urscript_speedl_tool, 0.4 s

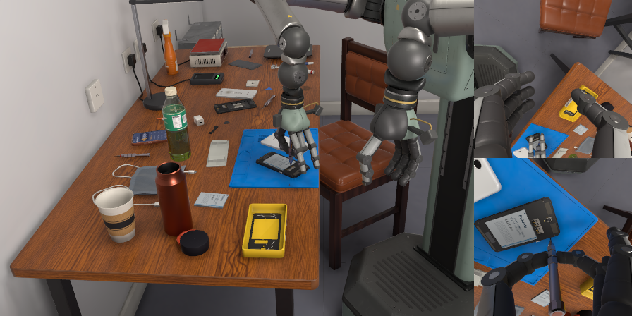R 92 698 1221, -5 100 -3, 54 0 -84, 5, tips 0 -13 129, 23 81 144, 0 10 131, -23 81 144. L 245 553 863, -16 98 -8, -90 -18 -40, 52, tips 0 36 145, 23 -34 146, 0 -34 146, -23 -34 146. Base. Camera 770, -4 49 87, 100 8 0

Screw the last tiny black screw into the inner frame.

speedl(in_tool([-0.078, 0.080, 0.028, 0.11, -0.01, 1.57]), a=5) # right
rq_move(255) # right
set_thumb([0.000, 0.000, 0.000]) # right
set_index([0.000, 0.000, 0.000]) # right
set_middle([0.000, 0.000, 0.000]) # right
set_ring([0.000, 0.000, 0.000]) # right
speedl(in_tool([0.003, 0.001, 0.002, 0.00, 0.00, 0.00]), a=5) # left
rq_move(149) # left
set_thumb([0.000, 0.000, 0.000]) # left
set_index([0.000, 0.000, 0.000]) # left
set_middle([0.000, 0.000, 0.000]) # left
set_ring([0.000, 0.000, 0.000]) # left
set_base([0.000, 0.000, 0.000])
